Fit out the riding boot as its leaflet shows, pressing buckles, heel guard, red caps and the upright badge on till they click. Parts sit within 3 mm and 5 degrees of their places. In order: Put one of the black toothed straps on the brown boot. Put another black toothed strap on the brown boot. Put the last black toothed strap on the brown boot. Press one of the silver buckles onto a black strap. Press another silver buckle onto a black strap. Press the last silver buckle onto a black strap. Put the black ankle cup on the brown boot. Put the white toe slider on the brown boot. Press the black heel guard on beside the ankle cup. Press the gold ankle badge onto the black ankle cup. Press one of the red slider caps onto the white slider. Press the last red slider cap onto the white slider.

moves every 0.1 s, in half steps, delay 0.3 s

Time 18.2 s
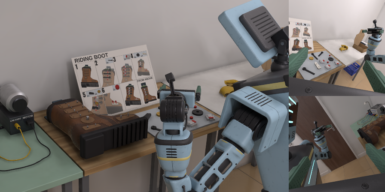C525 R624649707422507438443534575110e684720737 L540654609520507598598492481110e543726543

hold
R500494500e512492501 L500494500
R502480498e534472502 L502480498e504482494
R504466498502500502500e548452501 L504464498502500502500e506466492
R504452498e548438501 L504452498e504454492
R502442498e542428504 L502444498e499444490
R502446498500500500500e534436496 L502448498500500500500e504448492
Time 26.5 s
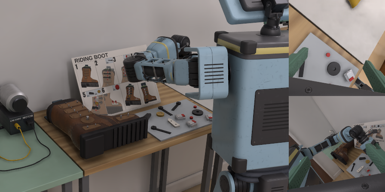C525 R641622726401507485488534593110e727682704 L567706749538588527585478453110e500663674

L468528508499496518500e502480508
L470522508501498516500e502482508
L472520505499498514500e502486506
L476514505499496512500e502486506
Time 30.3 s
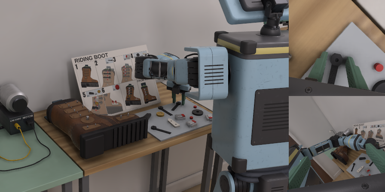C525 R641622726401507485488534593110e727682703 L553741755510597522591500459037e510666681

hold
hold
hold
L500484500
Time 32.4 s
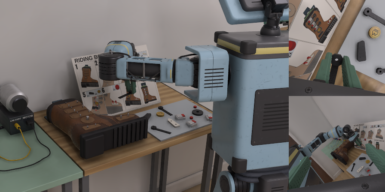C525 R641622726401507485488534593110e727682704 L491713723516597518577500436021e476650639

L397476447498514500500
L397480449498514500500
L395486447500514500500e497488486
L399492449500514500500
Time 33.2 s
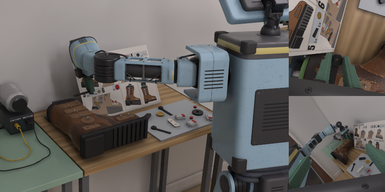C525 R641622726401507485488534593110e727682703 L447704700519597515562500421021e473646625

L486516493
hold
L500500500500502500500
hold
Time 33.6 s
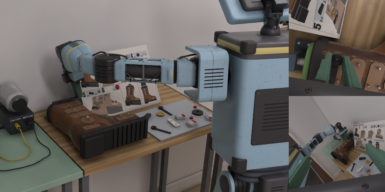C525 R641622726401507485488534593110e727682703 L436709694520597514558500419021e474648628

hold
L500504496500498500500
L498510492
L498512492500498500500
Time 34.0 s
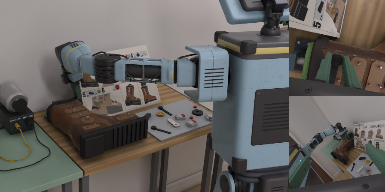C525 R641622726401507485488534593110e727682703 L436709694520597514558500418021e474648628

L498510496
L500510498
L500512500
L500518500
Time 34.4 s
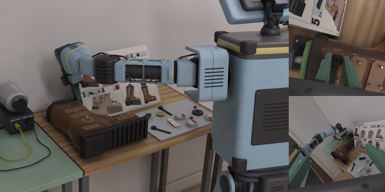C525 R641622726401507485488534593110e727682703 L436711693519597514559500419021e474648627

L500522500
L500518500
L500508500
hold
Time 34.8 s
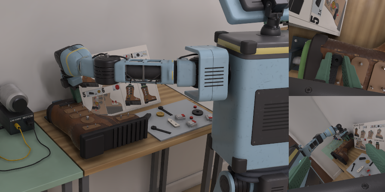C525 R641622726401507485488534593110e727682703 L436714693519597514559500419021e474649627

hold
L500502500498500500510
L500496500498500500506
L500484500
L502470502
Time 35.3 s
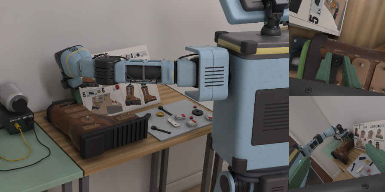C525 R641622726401507485488534593110e727682703 L436714693519597514559500419025e474649627

L514472505
L529482512
L549494523500494500500
L570504534500486500510
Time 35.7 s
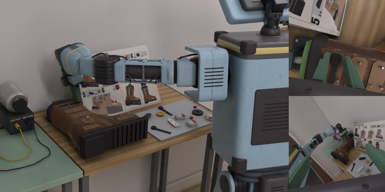C525 R641622726401507485488534593110e727682704 L436710693519597514559500419027e474648627

L586512539500472498500
L594516543502458498500
L597520545504452500500
L597522545504448500500e500498502
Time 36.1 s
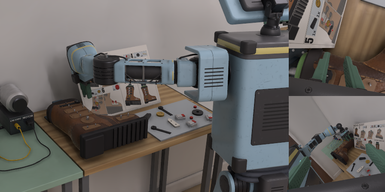C525 R641622726401507485488534593110e727682703 L449710699518597515565500424035e473647624

L599524545502448498500
L597522547504448498500
L597526545504446500500
L597524547504446500500
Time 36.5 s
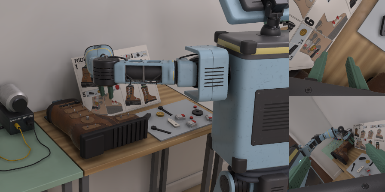C525 R641621725401507485488534593110e727682703 L472714710511597524590500456037e473648623

L595524547504448500500
L595526545504448500500e516516569
L597528545504446502500e522518579
L597526547504446502500e533524586
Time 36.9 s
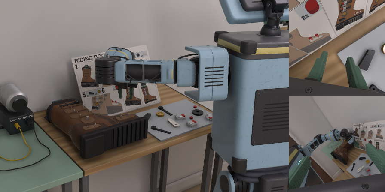C525 R641622726401507485488534593110e727682703 L493720720502596528600500493037e475651633

L595524547504448502500e543528590
L592528543504448502500e551532591
L584530538504452502500e554534583
L570524534504462500500e554528569
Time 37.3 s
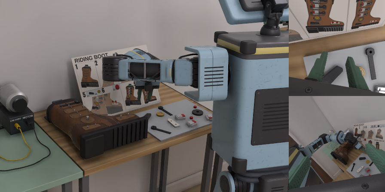C525 R641621725401507485488534593110e727682704 L514726731490595529595501532037e482656651

L551522525502474500500
L535522514500486500500
L518514507
hold
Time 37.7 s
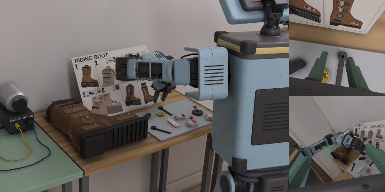C525 R641622726401507485488534593110e727682704 L528731737482595527583500556037e491661664

hold
hold
L496514500
L492528500502498500500
L492532502
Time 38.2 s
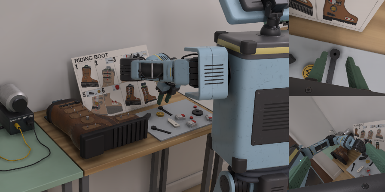C525 R641622726401507485488534593110e727682704 L532734739481595526581500559037e495664668

L494526504
L496518504
L498508504
L500502502
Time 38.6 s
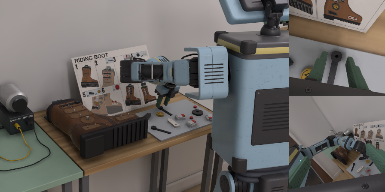C525 R641622726401507485488534593110e727682704 L530739739481595526580500560037e496666668

hold
L498500500500500500475
hold
L500500500
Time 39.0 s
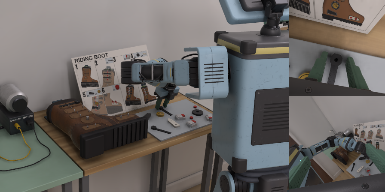C525 R641622726401507485488534593110e727682704 L530741740481595526580500560037e496667668

hold
hold
hold
L500484500
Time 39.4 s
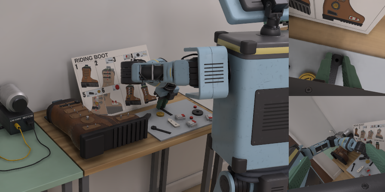C525 R641622726401507485488534593110e727682704 L530741740481595526580500560021e496667668

L496466496
L477452485500504500500
L456448472498512500500
L434446457498528500500
L417448446498542500500
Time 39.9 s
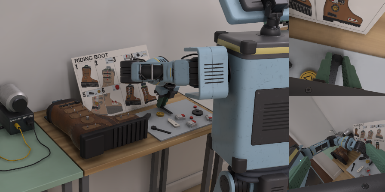C525 R641622726401507485488534593110e727682704 L530737740481594526580500560021e495665667

L411452441498550498500e436452393
L411454441498552498500
L411456441498552498500
L411456441500552498500
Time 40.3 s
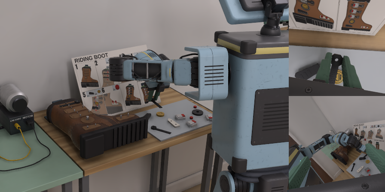C525 R641622726401507485488534593110e727682704 L514724729487595530592500539021e480655647

L409460441500552500500
L407462439498552500500
L407464439498554500500
L407468439500554498500
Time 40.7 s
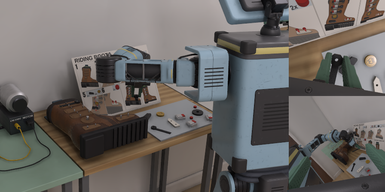C525 R641622726401507485488534593110e727682704 L495714716500595533600500501021e473648624

L407474439500554498500
L405480437498554500500
L403490437498554500500
L405498439500552500500
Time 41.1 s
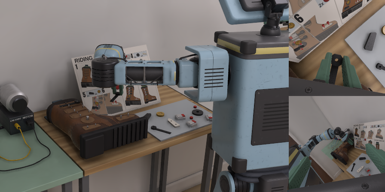C525 R641622726401507485488534593110e727682704 L474707703512594530593500463021e473645610

L415508444500548500500
L427514452500540500500
L450520467500526500500
L469522480500514500500
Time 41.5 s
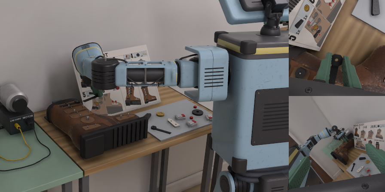C525 R641622726401507485488534593110e727682704 L454705689523595524572500431021e473645608

L485516491
L496506498500502502500
L500500500
hold
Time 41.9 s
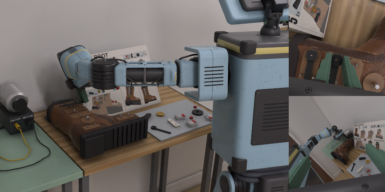C525 R641622726401507485488534593110e727682704 L444709682527594519559500420021e473646610

L500500500
L500508500
L498516500
L498516502
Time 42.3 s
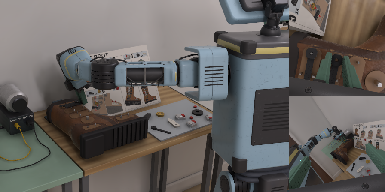C525 R641622726401507485488534593110e727682704 L444709682526595519559500419021e473646610

L500514500
L502518500
L500522500
L500514500
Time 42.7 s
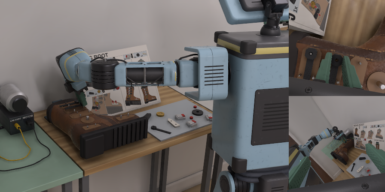C525 R641622726401507485488534593110e727682704 L443712682526595519559500419021e473647611

L500508500498500500500
hold
hold
L500504500498500500510
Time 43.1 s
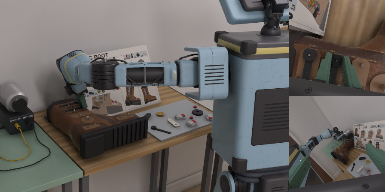C525 R642622725401507485488534593110e727682704 L444714682526595520559501419021e473647611

L500496498498500500506
L498482500500500500500
L502472500
L514472501
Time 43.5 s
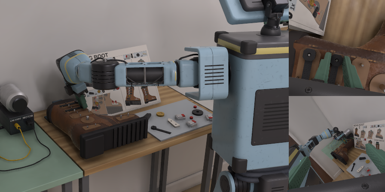C525 R641622726401507485488534593110e727682704 L444714682526595519559500419030e473647611

L530480502500498500500
L554492505500488500500
L574504504500474500510
L586510505500454502500
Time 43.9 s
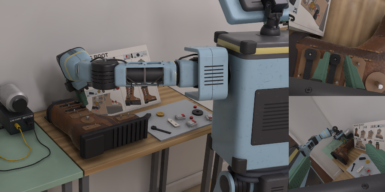C525 R641622726401507485488534593110e727682704 L445710682526595519559500419027e473646610

L586514505500440502500
L582516506500436500500
L578518506500436500500
L574518506498436500500
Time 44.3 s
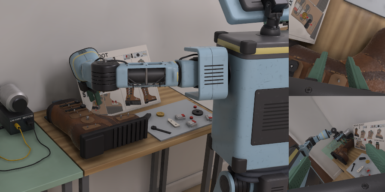C525 R641622726401507485488534593110e727682704 L462710684519595525577501437037e474643598

L572516506498438500500
L570516504500440500500
L570518506500440500500
L570520506500440500500
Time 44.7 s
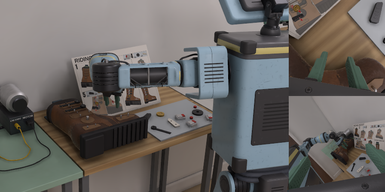C525 R641622726401507485488534593110e727682704 L479714685506595530598500479037e475642595

L570520506500440500500
L572522504500438500500e491520565
L572524504500436500500e494526580
L577526508500430502500e499540600
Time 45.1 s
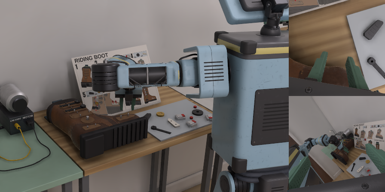C525 R641622726401507485488534593110e727682704 L492717686495595530599500517037e474644600

L580536506498430500500e508554610
L570536506500436500500
L558538505500446500500
L538536502500460498500
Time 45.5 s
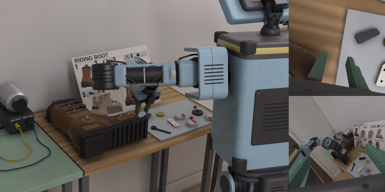C525 R641622725401507485488534593110e727682704 L511724688480595523576500565037e474654622

L522534501500476498500
L510520499500490500500
hold
hold
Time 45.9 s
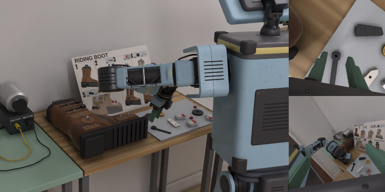C525 R641622726401507485488534593110e727682704 L521731689475596514550500586037e477661634

L498514500
L496530498500498500500
L494532498
L492526502
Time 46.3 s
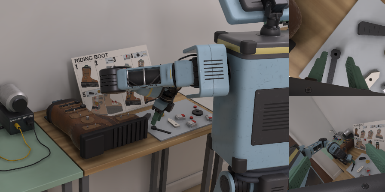C525 R641622726401507485488534593110e727682704 L522734689474596513546500589037e478664636

L496518504
L498510500
L500504500
hold
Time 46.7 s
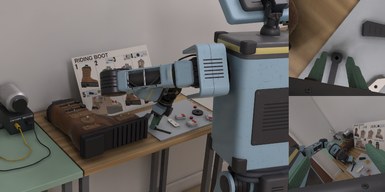C525 R641622726401507485488534593110e727682704 L521739689474596513546501589037e478666636

L500500500502500498475
hold
L500500500500500500500
hold
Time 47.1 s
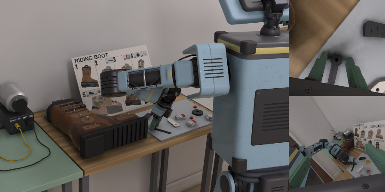C525 R641622726401507485488534593110e727682704 L521741689474596513546501589037e479666636

hold
hold
L500482500500500500490
L496464500500502500500
